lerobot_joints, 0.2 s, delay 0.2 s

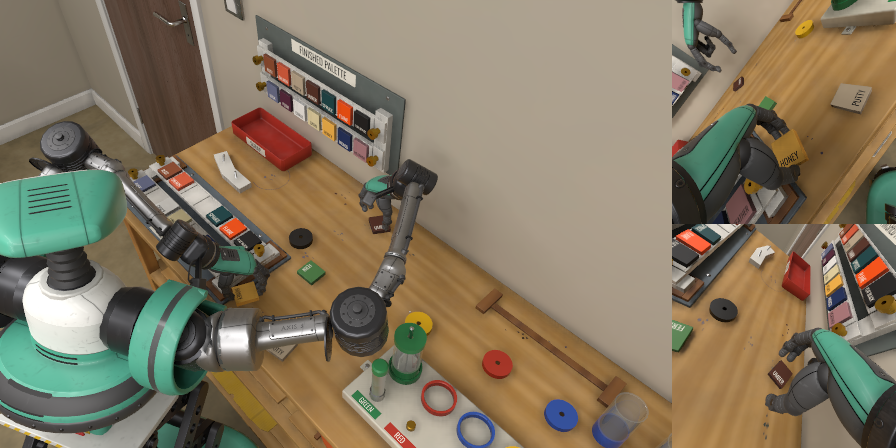R joints 125 73 -102 76 122 -74 -49, 564 -417 113, 0 1 -100, 64 77 0, 59, tips 15 10 125, 24 83 125, 6 84 125, -10 40 66, -22 39 60. L joints 122 1 -93 119 69 -66 75, 296 -197 59, -1 0 -100, -62 78 1, 46, tips 15 -17 124, 23 -78 125, 6 -78 125, -10 -43 56, -22 -42 51. Torso joints 159. Base. Camera -307 -627 1042, 64 23 -73, 33 -94 -1
{"right_j1.pos": 124.9, "right_j2.pos": 73.2, "right_j3.pos": -102.1, "right_j4.pos": 76.0, "right_j5.pos": 121.7, "right_j6.pos": -74.4, "right_j7.pos": -49.2, "right_grip.pos": 61, "right_thumb_x.pos": 15.3, "right_thumb_y.pos": 10.0, "right_thumb_z.pos": 124.6, "right_index_x.pos": 23.7, "right_index_y.pos": 83.2, "right_index_z.pos": 125.5, "right_middle_x.pos": 6.2, "right_middle_y.pos": 83.9, "right_middle_z.pos": 125.4, "right_ring_x.pos": -9.8, "right_ring_y.pos": 40.0, "right_ring_z.pos": 66.1, "right_little_x.pos": -21.5, "right_little_y.pos": 38.8, "right_little_z.pos": 59.7, "left_j1.pos": 122.1, "left_j2.pos": 1.5, "left_j3.pos": -92.8, "left_j4.pos": 118.7, "left_j5.pos": 69.3, "left_j6.pos": -65.8, "left_j7.pos": 75.0, "left_grip.pos": 47, "left_thumb_x.pos": 15.2, "left_thumb_y.pos": -17.4, "left_thumb_z.pos": 124.4, "left_index_x.pos": 23.3, "left_index_y.pos": -78.0, "left_index_z.pos": 125.4, "left_middle_x.pos": 5.8, "left_middle_y.pos": -77.9, "left_middle_z.pos": 125.1, "left_ring_x.pos": -10.1, "left_ring_y.pos": -43.0, "left_ring_z.pos": 55.9, "left_little_x.pos": -21.8, "left_little_y.pos": -41.9, "left_little_z.pos": 50.7, "t1.pos": 159.0, "forward.pos": 0.0, "left.pos": 0.0, "turn_left.pos": 0.0}

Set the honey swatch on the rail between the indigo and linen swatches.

{"right_j1.pos": 124.9, "right_j2.pos": 73.2, "right_j3.pos": -102.1, "right_j4.pos": 76.0, "right_j5.pos": 121.7, "right_j6.pos": -74.3, "right_j7.pos": -49.2, "right_grip.pos": 61, "right_thumb_x.pos": 15.4, "right_thumb_y.pos": 10.1, "right_thumb_z.pos": 124.7, "right_index_x.pos": 23.7, "right_index_y.pos": 83.3, "right_index_z.pos": 125.5, "right_middle_x.pos": 6.2, "right_middle_y.pos": 83.7, "right_middle_z.pos": 125.4, "right_ring_x.pos": -9.8, "right_ring_y.pos": 40.1, "right_ring_z.pos": 65.4, "right_little_x.pos": -21.3, "right_little_y.pos": 38.7, "right_little_z.pos": 59.7, "left_j1.pos": 123.9, "left_j2.pos": 17.4, "left_j3.pos": -91.3, "left_j4.pos": 125.9, "left_j5.pos": 73.7, "left_j6.pos": -68.9, "left_j7.pos": 72.9, "left_grip.pos": 32, "left_thumb_x.pos": 16.5, "left_thumb_y.pos": -40.8, "left_thumb_z.pos": 119.3, "left_index_x.pos": 22.5, "left_index_y.pos": -66.4, "left_index_z.pos": 123.5, "left_middle_x.pos": 5.5, "left_middle_y.pos": -66.2, "left_middle_z.pos": 122.2, "left_ring_x.pos": -10.2, "left_ring_y.pos": -42.7, "left_ring_z.pos": 55.8, "left_little_x.pos": -21.2, "left_little_y.pos": -41.0, "left_little_z.pos": 51.3, "t1.pos": 159.5, "forward.pos": 0.0, "left.pos": 0.0, "turn_left.pos": 0.0}
